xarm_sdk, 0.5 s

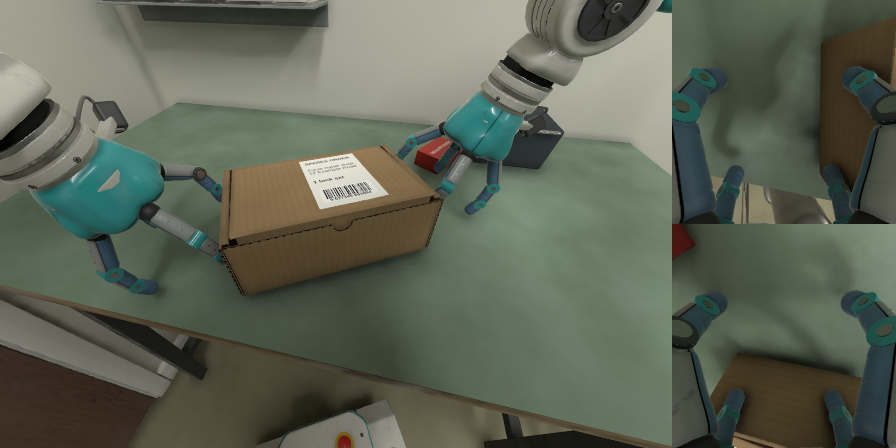R 394 -241 843, 16 26 -95, -75 66 5, 111, tips 0 -62 123, 62 0 123, 0 63 123, -61 0 123. L 382 95 846, 18 -25 -95, 69 -66 30, 111, tips 0 63 123, 62 0 123, 0 -62 123, -61 0 123. Base. Head -16 46. Camera 154 -22 1063, 67 -19 -72, -27 -96 0
right.set_servo_cartesian([394.3, -240.7, 842.6, 176.7, 17.6, -132.3])
right.set_gripper_position(750)
right.move_thumb(0.0, -61.9, 123.0)
right.move_index(62.1, 0.0, 123.1)
right.move_middle(0.0, 62.8, 122.7)
right.move_ring(-61.4, 0.0, 123.0)
left.set_servo_cartesian([382.1, 94.5, 846.5, 162.3, 3.2, 45.0])
left.set_gripper_position(749)
left.move_thumb(0.0, 62.6, 122.6)
left.move_index(62.0, 0.0, 122.8)
left.move_middle(0.0, -62.0, 123.2)
left.move_ring(-61.2, 0.0, 123.4)
base.move(0.0, 0.0, 0.0)
head.move(-16.0, 46.0)

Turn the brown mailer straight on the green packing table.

right.set_servo_cartesian([390.3, -240.7, 839.5, 179.1, 20.7, -131.3])
right.set_gripper_position(832)
right.move_thumb(0.0, -61.6, 122.5)
right.move_index(61.5, 0.0, 123.3)
right.move_middle(0.0, 74.8, 119.7)
right.move_ring(-67.4, 0.0, 122.0)
left.set_servo_cartesian([377.8, 93.4, 843.5, 159.0, 0.6, 45.1])
left.set_gripper_position(766)
left.move_thumb(0.0, 65.7, 121.9)
left.move_index(62.1, 0.0, 122.7)
left.move_middle(0.0, -61.5, 122.8)
left.move_ring(-72.1, 0.0, 120.8)
base.move(-0.2, 0.0, 0.0)
head.move(-15.8, 46.1)
